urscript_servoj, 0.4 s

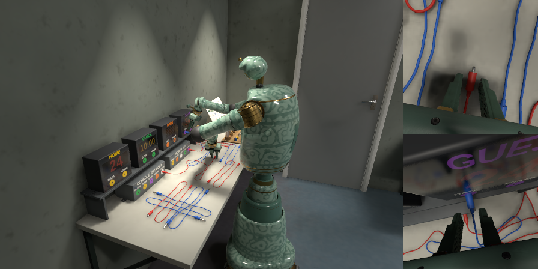R joints 64 28 -54 97 81 -116 89, 578 -160 209, 42 0 -91, 0 -100 0, 26. L joints 71 1 -106 83 81 -59 17, 373 -127 17, 2 -37 -93, -100 -4 0, 26. Torso joints 352. Base. Camera -156 1330 753, 37 -86 -34, -92 -39 -2
servoj([1.1129, 0.4965, -0.9441, 1.6907, 1.4223, -2.0288, 1.5508]) # right
rq_move(194) # right
servoj([1.2424, 0.0195, -1.8538, 1.4454, 1.4094, -1.0213, 0.3049]) # left
rq_move(194) # left
set_torso([0.352])
set_base([0.000, 0.000, 0.0000])

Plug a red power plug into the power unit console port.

servoj([1.1130, 0.4957, -0.9440, 1.6889, 1.4215, -2.0280, 1.5493]) # right
servoj([1.2361, 0.0194, -1.8553, 1.4391, 1.4060, -1.0163, 0.2986]) # left
rq_move(241) # left
set_base([0.000, 0.000, -0.0003])
